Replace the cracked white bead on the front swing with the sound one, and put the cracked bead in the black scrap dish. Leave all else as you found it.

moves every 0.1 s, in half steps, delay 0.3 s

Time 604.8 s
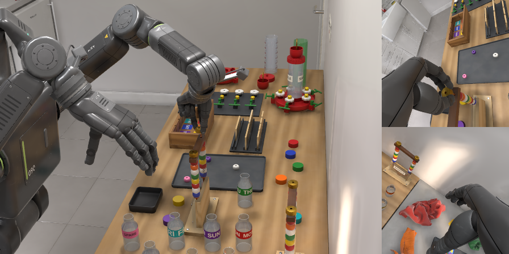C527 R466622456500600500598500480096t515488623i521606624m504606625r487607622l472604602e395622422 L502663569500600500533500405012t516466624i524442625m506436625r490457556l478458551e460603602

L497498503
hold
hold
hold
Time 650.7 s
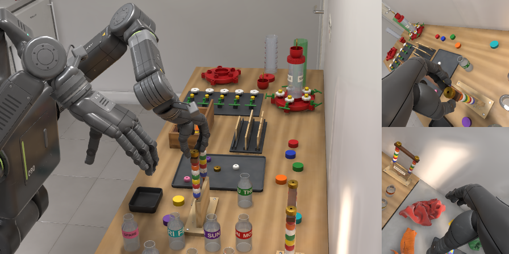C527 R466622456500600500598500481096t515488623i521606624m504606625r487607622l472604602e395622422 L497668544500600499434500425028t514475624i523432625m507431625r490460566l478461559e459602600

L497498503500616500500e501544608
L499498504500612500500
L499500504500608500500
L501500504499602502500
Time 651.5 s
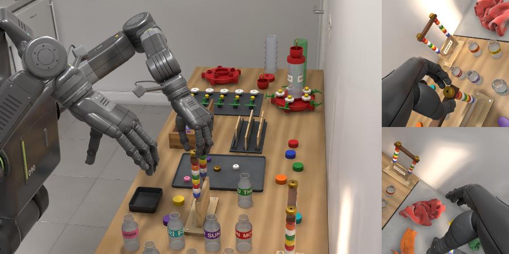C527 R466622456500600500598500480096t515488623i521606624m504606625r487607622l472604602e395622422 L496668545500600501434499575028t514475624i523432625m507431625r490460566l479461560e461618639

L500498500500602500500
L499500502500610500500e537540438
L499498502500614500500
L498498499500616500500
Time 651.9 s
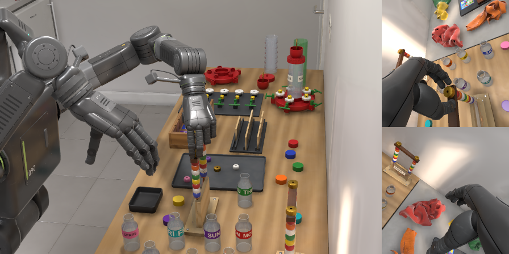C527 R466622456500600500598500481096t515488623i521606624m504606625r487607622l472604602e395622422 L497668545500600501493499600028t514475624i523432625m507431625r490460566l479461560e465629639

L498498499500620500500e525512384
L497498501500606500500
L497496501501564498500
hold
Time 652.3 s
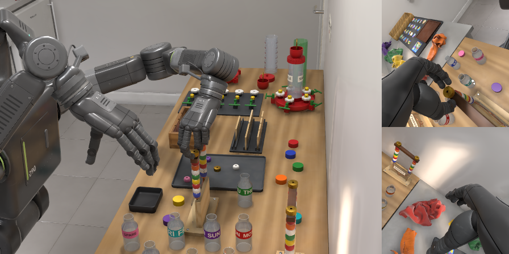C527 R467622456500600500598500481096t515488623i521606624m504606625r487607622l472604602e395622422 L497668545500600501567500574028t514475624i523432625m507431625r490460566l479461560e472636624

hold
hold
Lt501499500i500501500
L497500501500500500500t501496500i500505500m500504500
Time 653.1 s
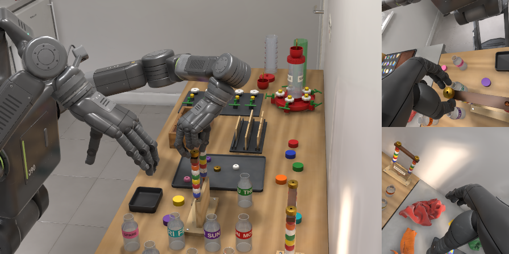C527 R466622456500600500598500481096t515488623i521606624m504606625r487607622l472604602e395622422 L497668545500600501590499543024t515473624i524434626m507433625r490460566l479461560e474636609

Lt500497500i500501500m500502500
Lt500496499i500503499r500500499
Lt501490497i499505498m499504498r500500497l500500498
Lt501484495i499509497m499507497
L497498503500498500500r500500497l501500497
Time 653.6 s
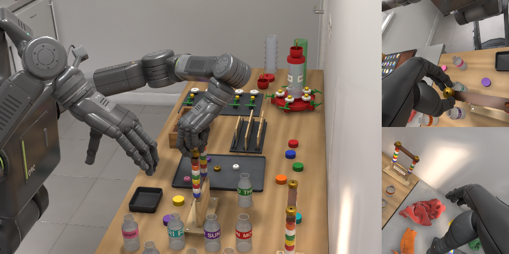C527 R466622456500600500598500480096t515488623i521606624m504606625r487607622l472604602e395622422 L497668545500600501590499544016t515469624i524439626m507437625r490460566l479461560e474637609

L497498503500466500500t501484495i498509497m500508497r500500497
L497498503500422500500m500509497r500500497l501499497e490496581
L498496506498392499500r500500497
L498496506498382499500r500500497l500500498
L499496504498380499500r500500497l500500498e463470600
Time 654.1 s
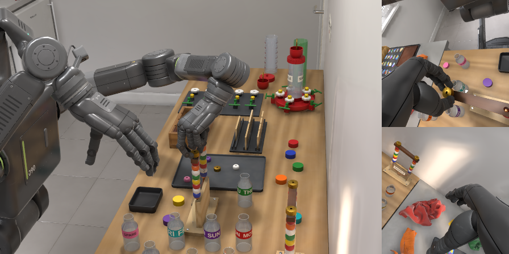C527 R467622456500600500598500481096t515488623i521606624m504606625r487607622l472604602e395622422 L497668545500600501582499557013t515467624i524441625m506437625r490460562l479461556e474637612

L497498501498384499500
L497498501499390497500r500499498l500499498e457436555
L497498501498398499500
L497498501500404500500e464424507
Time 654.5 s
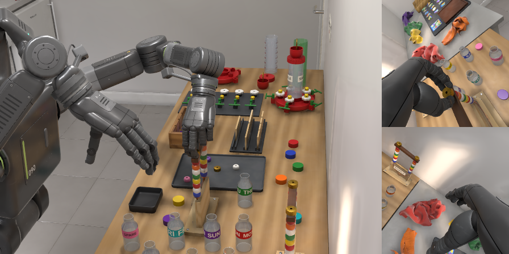C527 R466621457500600500598500481096t515488623i521606624m504606625r487607622l472604602e395622422 L497668545500600501515499599013t515467624i523441625m506437625r491460559l479460553e469634633

L499498502500406500500m500509496r499499499l500499499
L497498501500408500500
L497498501500404500500
L497498501500398500500r500498499e484432432
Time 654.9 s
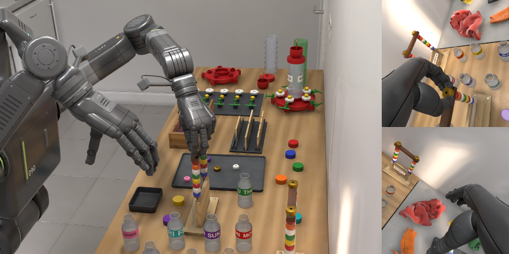C527 R466622456500600500598500480096t515488623i521606624m504606625r487607622l472604602e395622422 L497668545499600501447499585013t515467624i523441625m506437625r491459557l479459552e461621641

L499498502500390500500
L497498501501386498500e488442395
L497500501501382498500
L498498499500380500500
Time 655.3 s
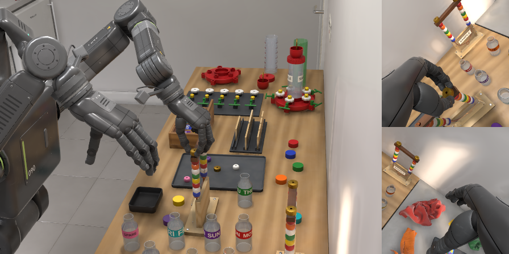C527 R466622456500600500598500481096t515488623i521606624m504606625r487607622l472604602e395622422 L497668545499600500406499533013t515468624i523441625m506438625r490458556l478459551e457607632

L500498500498380499500
L499500502500380500500
L499500502500382500500
L497498501500380500500e508528412
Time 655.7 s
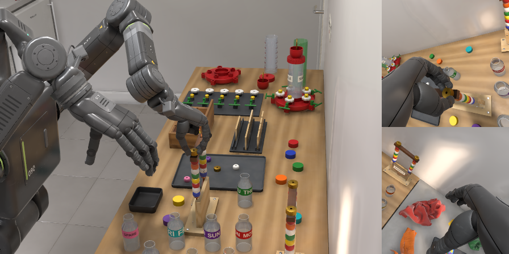C527 R466622456500600500598500480096t515488623i521606624m504606625r487607622l472604602e395622422 L497668545499600500412499452013t515468624i523441625m506438625r490457556l478459551e456598610

L497498501500382500500e517544430
L499498502500382500500
L499498504500400500500e509534453
L499488502500442500500e488502465
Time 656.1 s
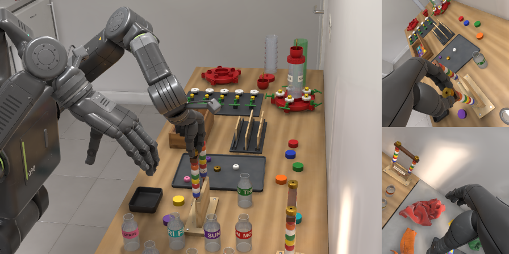C527 R467622456500600500598500481096t515488623i521606624m504606625r487607622l472604602e395622422 L497668545500600500477500403013t515468624i523441625m506438625r490457556l478459551e457602591

L497478501e482486479
L497472503e483484486
L499470504e480482485
L499470502e476480482
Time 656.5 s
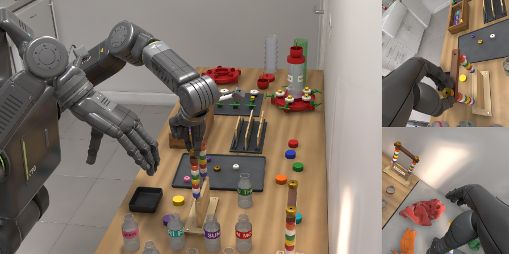C527 R467622456500600500598500481096t515488623i521606624m504606625r487607622l472604602e395622423 L497666544500600500533500406013t515468624i523441625m506438625r490457556l478459551e459608581

L499474502e476482482
L499482502e485490489
Lt502484495i499507498e497500497
hold
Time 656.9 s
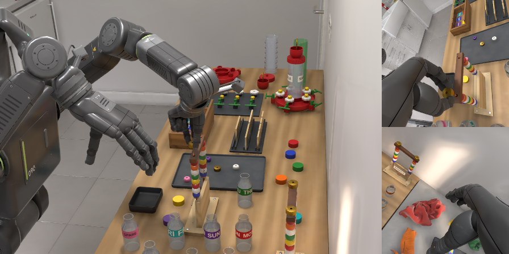C527 R466622456500600500598500481096t515488623i521606624m504606625r487607622l472604602e395622422 L497661544500600500533500405013t515468624i523441625m506438625r490457556l478459551e455604578

hold
L518500523500518500500e510502520
L538500544500536500500e522504547
L558506567500552500500e527502572
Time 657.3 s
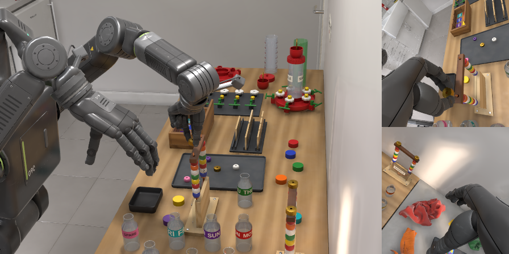C527 R466622456500600500598500480096t515488623i521606624m504606625r487607622l472604602e395622422 L497659544500600500532500405013t515468624i524441625m506438625r490457556l478459551e453603577

L566514580500562500500
L566526589500566500500e520500599
L557536590499568497500e518506613
L545548588499578497500
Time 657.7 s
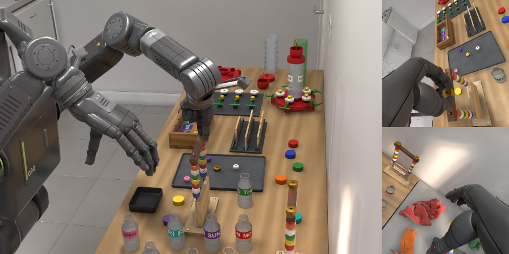C527 R466622456500600500598500481096t515488623i521606624m504606625r487607622l472604602e395622422 L506661554499600500506500400013t515468624i524441625m506438625r490457556l478459551e457603586

L534556583500588500500e507524639
L523566579500590500500e507550652
L514578580500586500500e499566651
L509584581498578499500e485574642
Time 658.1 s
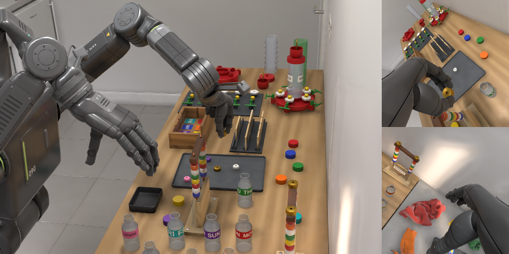C527 R467622456500600500598500481096t515488623i521606624m504606625r487607622l472604602e395622422 L517669572500600499455499411013t515468624i524441625m506438625r490457556l478459551e460604608

L508586580499576497500e475586635
L506584578499574497500e465596625
L505584575501574498500e452592615
L506582573500578500500
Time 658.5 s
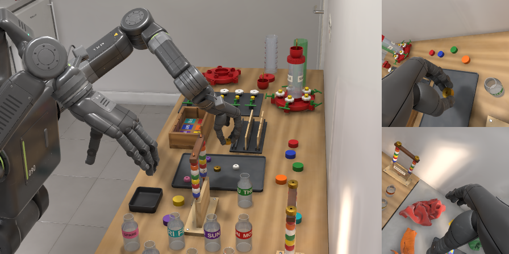C527 R466622456500600500598500481096t515488623i521606624m504606625r487607622l472604602e395622422 L520686588499600500413499451013t515468624i524441625m506438625r490457556l478459551e459615638

L506578565500576500500e447576578
L506582552500552500500
L505584537500522500500
L502576520
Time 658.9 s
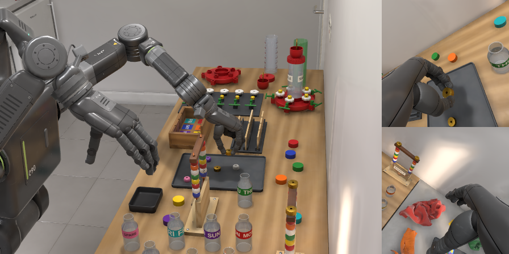C527 R466622457500600500598500481096t515488623i521606624m504606625r487607622l472604602e395622422 L521703602499600500400499503013t515468624i524441625m506438625r490457556l478459551e450633661

L498564508
L497544501499500497500
L498526499
L498510499
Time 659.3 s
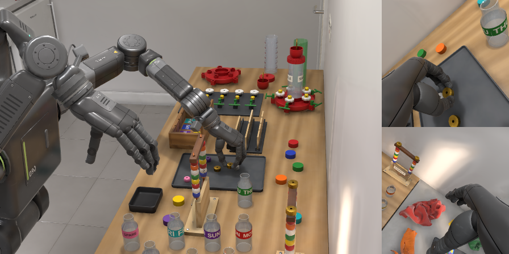C527 R467622457500600500598500480096t515488623i521606624m504606625r487607622l472604602e395623422 L522720609499600500402499519013t515468624i524441625m506438625r490457556l478459551e446644667

L498500499500500500500
L498498499
hold
hold
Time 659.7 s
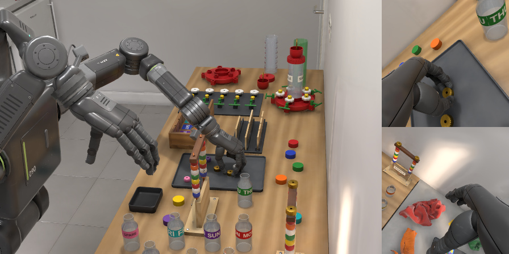C527 R467622457500600500598500481096t515488623i521606624m504606625r487607622l472604602e395623422 L522725609500600500402500520013t515468624i524441625m506438625r490457556l478459551e447646667

hold
hold
L499496497
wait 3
Lt501492498i499503499m500505498
Lt501500500i500501500m500501500
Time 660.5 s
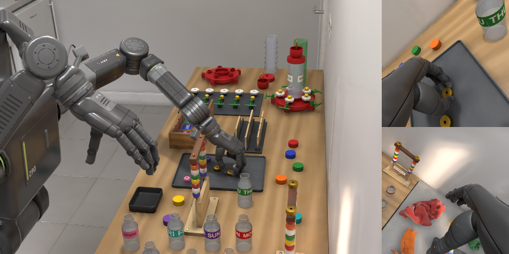C527 R467622457500600500598500481096t515488623i521606624m504606625r487607622l472604602e395623422 L522725609500600500402500520013t515468624i524441625m506438625r490457556l478459551e448646667

Lt500501500i500499500m500499500
Lt500501500i500498500m500498500
Lt500501500i500498500m500497500
Lt500502500i500497500m500497500
Lt500505500i500493500m500495500r500501504l500500502
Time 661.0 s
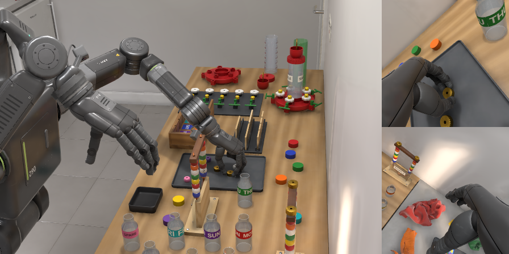C527 R467622457500600500598500481096t515488623i521606624m504606625r487607622l472604602e395623422 L522725609500600500402500520017t516470624i524440626m506437625r490457556l478459551e448646667

Lm500497500l500501503
Lt499503500r500502507l501502506
hold
L498484499r500499503l500500503
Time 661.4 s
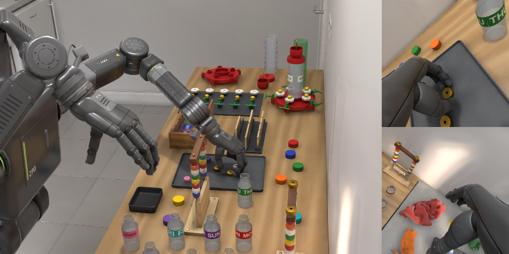C527 R467622457500600500598500481096t515488623i521606624m504606625r487607622l472604602e395623422 L522725609500600500402500520025t516473624i524434626m506432625r490458558l478459552e448646667

L498460499r500500502l500500502
L496430494r500500502l500500502e490474505
L490408484e487466506
L483396469r500501501e492464498
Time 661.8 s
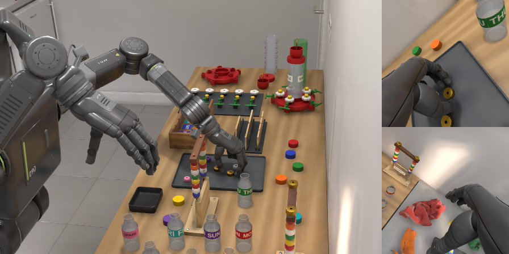C527 R467622457500600500598500481096t515488623i521606624m504606625r487607622l472604602e395623422 L522723609500600500402500520029t515475624i524431626m506431625r490458563l478460557e447646667

L476400457r500501501e497464495
L473400447e504460487
L472404445
L472402443
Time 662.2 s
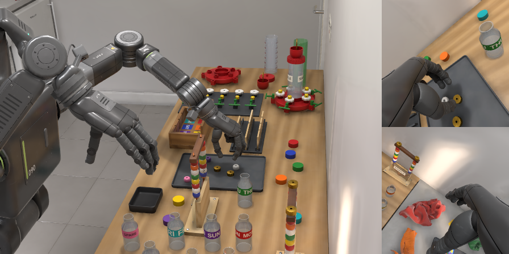C527 R466622457500600500598500481096t515488623i521606624m504606625r487607622l472604602e395622422 L520705604500600500402500520029t515475624i524431626m506431625r490459565l478460559e445640668

L472404445
L470402444e512452470
L471406442e511446466
L468408437e514446458
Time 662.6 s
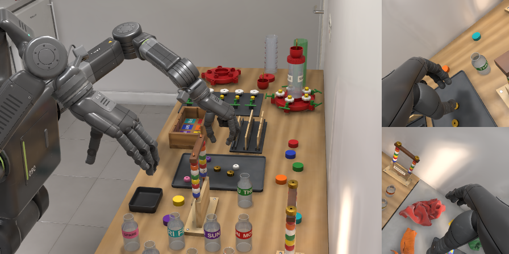C527 R467622457500600500598500481096t515488623i521606624m504606625r487607622l472604602e395622422 L515686593500600500402500519029t515475624i524431626m506431625r490460566l479460559e446632665

L467418433e514444450
L463432421
L460458411
L460488411
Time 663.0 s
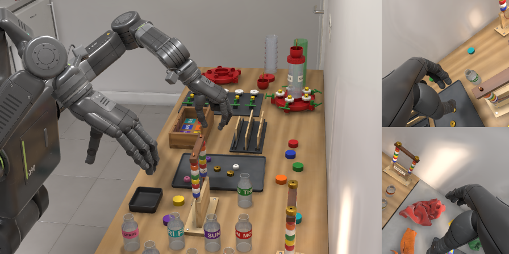C527 R466622457500600500598500481096t515488623i521606624m504606625r487607622l472604602e395622422 L509667581500600500402500520029t515475624i524431626m506431625r490460566l479460559e449622658

L463514421
L474534443e519486454
L485546470e515500473
L494544492
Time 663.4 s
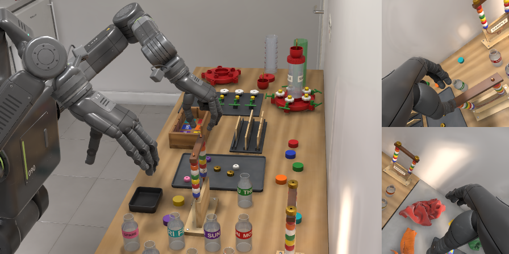C527 R466622456500600500598500481096t515488623i521606624m504606625r487607622l472604602e395622422 L502660565500600500402500520029t515475624i524431626m506431625r490460566l479460559e453613646

L497536501
L499522504
hold
hold
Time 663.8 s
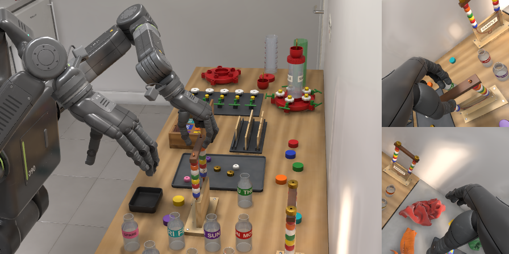C527 R466622456500600500598500480096t515488623i521606624m504606625r487607622l472604602e395622422 L499669557499600500402499520029t515475624i524431626m506431625r490460566l479460559e457612639

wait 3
L499498504
hold
L499498504
hold
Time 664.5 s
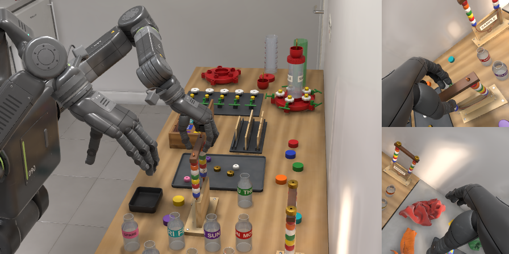C527 R466622456500600500598500481096t515488623i521606624m504606625r487607622l472604602e395622422 L499671557499600500402500520029t515475624i524431626m506431625r490460566l479460559e458614639

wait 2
L497498501t500495500i500506500m500505500
L496498501
Lt500495500i500506500m500505500
Lt500495500i500506500m500505500
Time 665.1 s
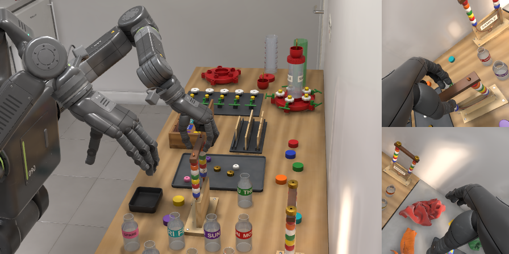C527 R466622456500600500598500481096t515488623i521606624m504606625r487607622l472604602e395622422 L499671557499600500402500520029t515475624i524431626m506431625r490460566l479460559e458614640

Lt500496500i500506500m500505500
Lt500500499i500502500m500505500
Lt500496499i499503499m500501499
Lt501490497i499505498m500503498r500500498l500500499
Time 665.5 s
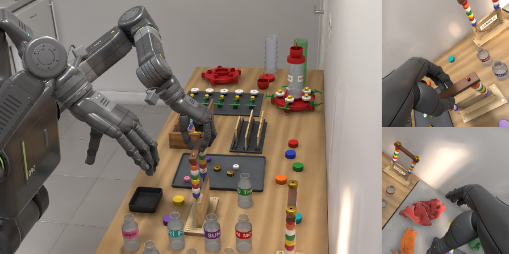C527 R466622456500600500598500481096t515488623i521606624m504606625r487607622l472604602e395622422 L499671557500600500402500520017t515470625i524438626m506437625r490460566l479460559e458614640

Lt502484496i499508497m499505497r500500497l500500497
Lt502484495i499508497m499506497l501500497
Lr500500497
L497496501r500500497l501499498
L497484501t501486496l500500498
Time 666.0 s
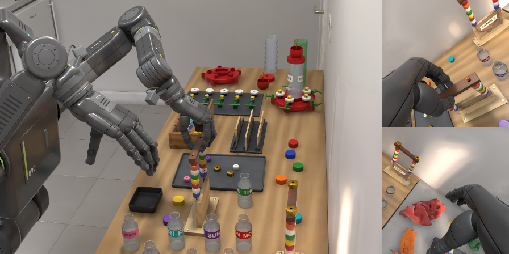C527 R467622456500600500598500481096t515488623i521606624m504606625r487607622l472604602e395622422 L499671557500600500402500520014t515469624i524440626m507439625r490460564l478460558e458614639

L497468501i498509497r500500497l500500498
L497460501l500500498
L501458504r500499497l500499498
L517456512
